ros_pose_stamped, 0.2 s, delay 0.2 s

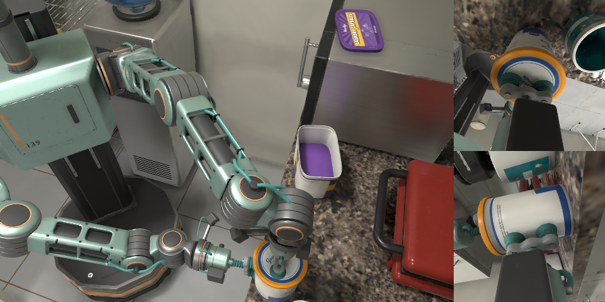R 671 295 64, 65 76 0, 1 0 -100, 0. L 700 331 133, 0 1 -100, 76 -65 0, 0. Camera 924 106 863, -56 27 -78, 44 90 0
right_pose: {position: {x: 0.6712, y: 0.2945, z: 0.0638}, orientation: {x: -0.663, y: 0.242, z: -0.246, w: 0.664}}
right_gripper: {position: 0.0000}
left_pose: {position: {x: 0.6997, y: 0.3308, z: 0.1327}, orientation: {x: -0.908, y: -0.419, z: -0.002, w: 0.003}}
left_gripper: {position: 0.0000}

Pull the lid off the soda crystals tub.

right_pose: {position: {x: 0.6666, y: 0.2945, z: 0.0634}, orientation: {x: -0.662, y: 0.246, z: -0.247, w: 0.663}}
left_pose: {position: {x: 0.6992, y: 0.3333, z: 0.1325}, orientation: {x: -0.908, y: -0.419, z: -0.002, w: 0.004}}
